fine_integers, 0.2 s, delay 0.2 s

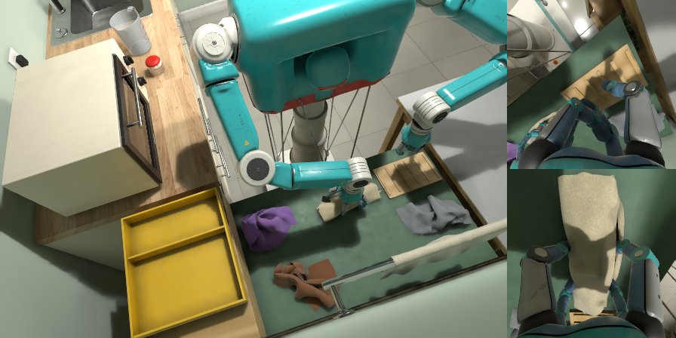R 345 11 772, 0 0 -100, -80 61 1, 73, tips 0 -44 123, 43 0 123, 0 43 123, -45 0 123. L 262 243 850, 1 0 -100, -19 98 0, 35, tips 0 28 123, -17 0 77, 0 -20 123, 12 0 98. Base. Camera 670 -264 1773, -48 0 -88, 25 96 -14
34493,1082,77158,13934,-28129,-87,7348,0,-4430,12287,4275,0,12291,0,4258,12295,-4451,0,12282,26208,24330,84975,-2982,31211,36,3471,0,2818,12283,-1708,0,7724,0,-1992,12286,1185,0,9810,0,0,0

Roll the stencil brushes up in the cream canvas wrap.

34531,1034,78630,13613,-28355,-46,4397,0,-3079,12094,2554,0,12075,0,2741,12129,-2798,0,12096,26227,24338,84961,-2982,31212,37,3436,0,2827,12282,-1734,0,7922,0,-2004,12282,1868,0,8805,26,1,5
